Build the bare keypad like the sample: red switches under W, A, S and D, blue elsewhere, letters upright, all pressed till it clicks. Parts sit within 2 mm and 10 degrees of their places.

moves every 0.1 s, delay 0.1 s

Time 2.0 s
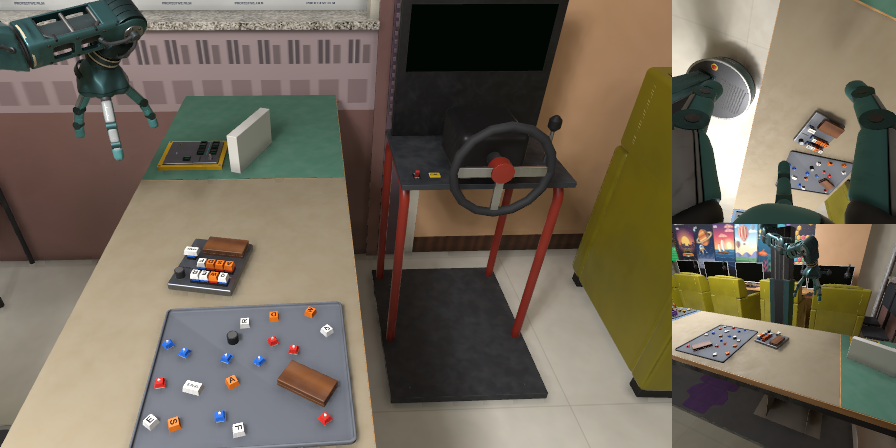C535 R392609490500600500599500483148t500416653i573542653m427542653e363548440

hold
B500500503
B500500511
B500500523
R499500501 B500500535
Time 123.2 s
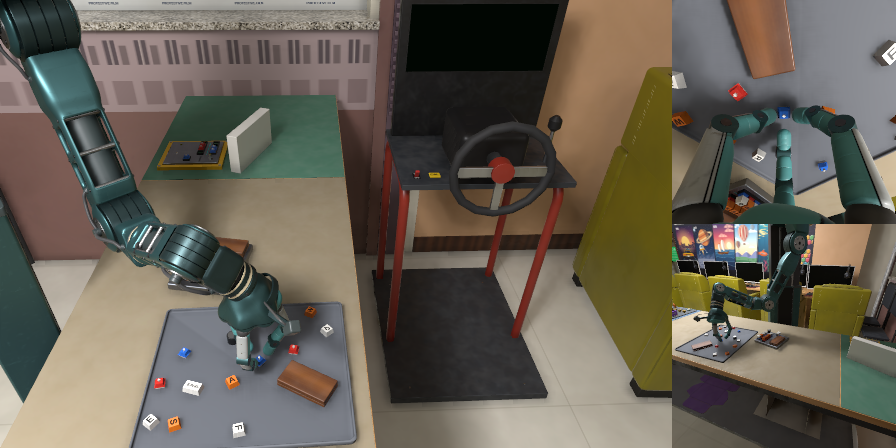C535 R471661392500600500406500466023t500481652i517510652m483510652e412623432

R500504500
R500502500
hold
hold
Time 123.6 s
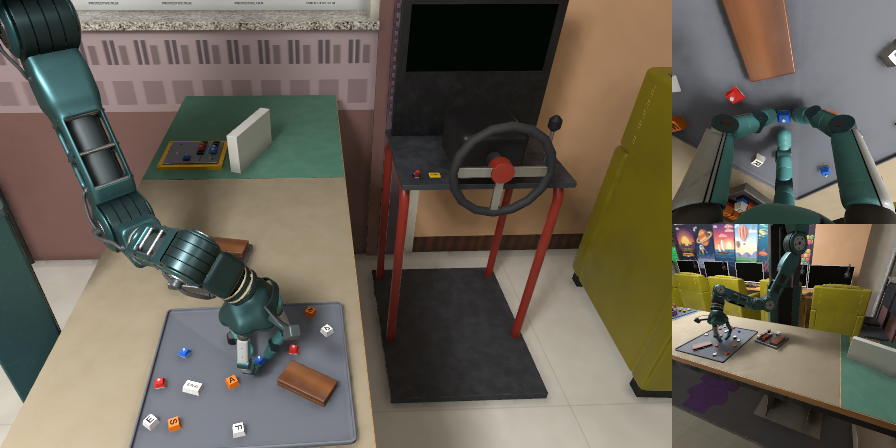C535 R471663392500600500406500466023t500481652i517510652m483510652e411623433

hold
Rt500505500i496498500m504498500
hold
Rt500505500m504498500
Rt500505500i496498500m504498500
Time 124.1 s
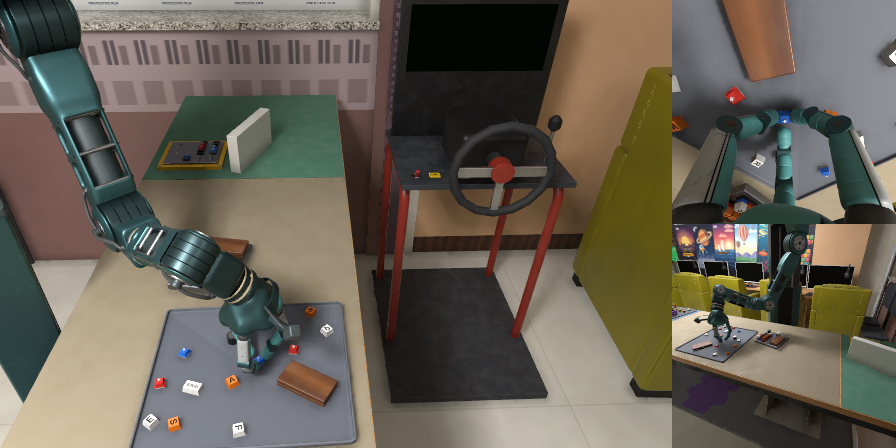C535 R471663392500600500406500466016t500485652i515509652m486508652e411623433

Rt500501500i500500501m504498500
Rt500499500m504498500
Ri501500500m504497500
Rm504497500
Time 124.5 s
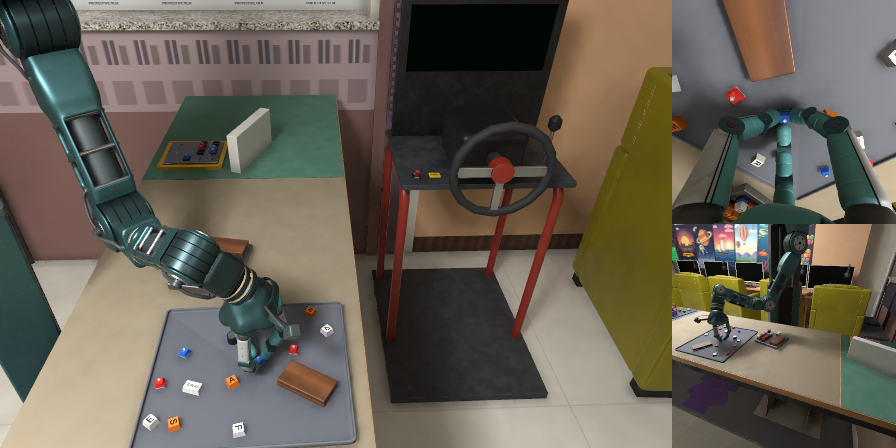C535 R471663392500600500406500466012t500485653i514508653m490506653e411623433

Rm505497500
Rt500502499i498499499m501499499
Rt500505498i494496497m504498497
Rt500504498
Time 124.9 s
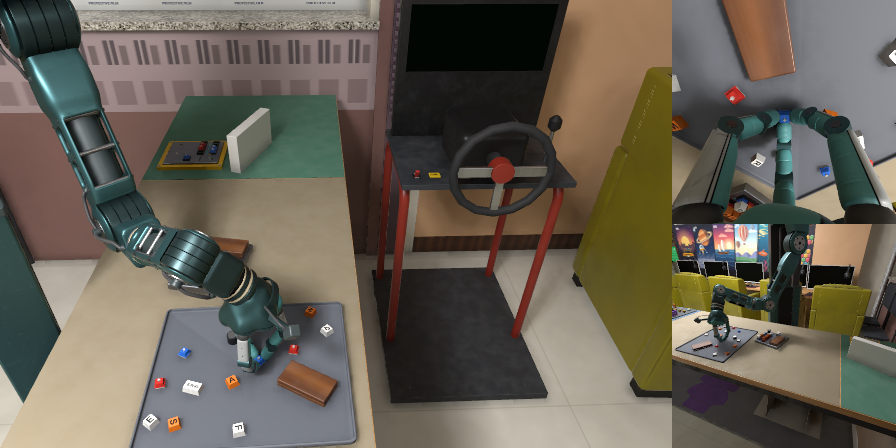C535 R471663392500600500406500466010t500485653i515508653m493504653e411623433

Ri495497498
hold
hold
R500498500m502499499
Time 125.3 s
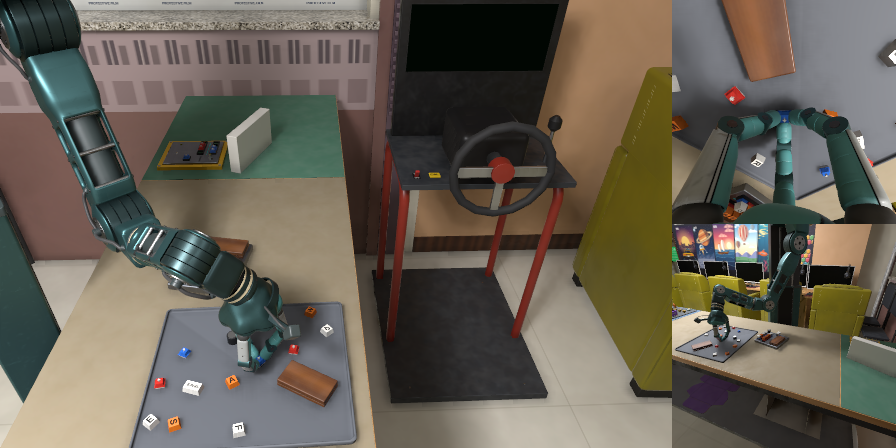C535 R471663392500600500406500466007t500486652i513508652m494503651e411623433

R500495500
R500491500
R500488501
R499482508500498499500
